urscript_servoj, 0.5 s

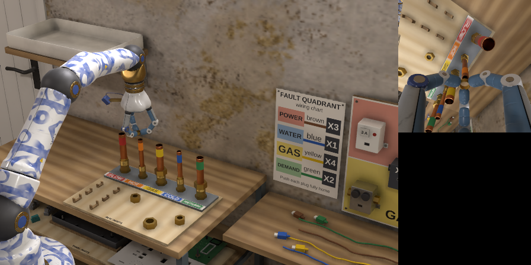R joints -8 42 0 59 0 79 8, 632 79 172, 1 0 -100, 100 0 1, 15, tips 0 -16 132, 14 8 132, -13 7 132. Torso joints 523. Base. Camera -629 -1033 994, 74 51 -44, 56 -83 -2
servoj([-0.1396, 0.7295, -0.0071, 1.0359, 0.0066, 1.3707, 0.1338])
rq_move(228)
set_thumb([0.000, -0.016, 0.132])
set_index([0.014, 0.008, 0.132])
set_middle([-0.013, 0.007, 0.132])
set_torso([0.523])
set_base([0.000, 0.000, 0.0000])

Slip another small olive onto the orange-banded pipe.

servoj([-0.1349, 0.7424, -0.0069, 1.0532, 0.0072, 1.3393, 0.1282])
rq_move(254)
set_thumb([0.000, -0.014, 0.131])
set_index([0.009, 0.006, 0.130])
set_middle([-0.009, 0.005, 0.129])
set_base([0.000, 0.000, -0.0005])
